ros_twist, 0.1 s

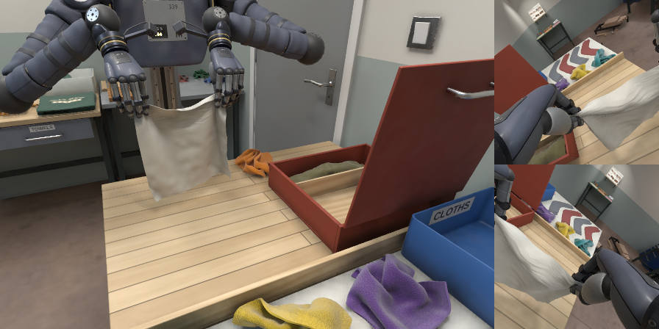R 440 -135 1087, 7 8 -99, 99 15 8, 0, tips 12 40 124, 21 47 125, 4 48 126, -12 47 121, -28 49 109. L 437 55 1087, 8 -12 -99, -100 2 -8, 0, tips 14 -44 125, 21 -53 126, 4 -51 125, -12 -47 122, -27 -49 110. Base. Camera 1165 -195 1304, -81 37 -46, 41 91 1

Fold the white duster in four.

right_twist: {linear: {x: 0.001, y: -0.008, z: -0.001}, angular: {x: -0.01, y: -0.04, z: 0.25}}
right_gripper: {position: 0.000}
right_thumb: {thumb_x: 0.000, thumb_y: 0.000, thumb_z: 0.000}
right_index: {index_x: 0.000, index_y: 0.000, index_z: 0.000}
right_middle: {middle_x: 0.000, middle_y: 0.000, middle_z: 0.000}
right_ring: {ring_x: 0.000, ring_y: 0.000, ring_z: 0.000}
right_little: {little_x: 0.000, little_y: 0.000, little_z: 0.000}
left_twist: {linear: {x: 0.001, y: 0.008, z: -0.004}, angular: {x: 0.14, y: 0.01, z: 0.28}}
left_gripper: {position: 0.000}
left_thumb: {thumb_x: 0.000, thumb_y: 0.000, thumb_z: 0.000}
left_index: {index_x: 0.000, index_y: 0.000, index_z: 0.000}
left_middle: {middle_x: 0.000, middle_y: 0.000, middle_z: 0.000}
left_ring: {ring_x: 0.000, ring_y: 0.000, ring_z: 0.000}
left_little: {little_x: 0.000, little_y: 0.000, little_z: 0.000}
cmd_vel: {linear: {x: 0.000, y: 0.000}, angular: {z: 0.00}}
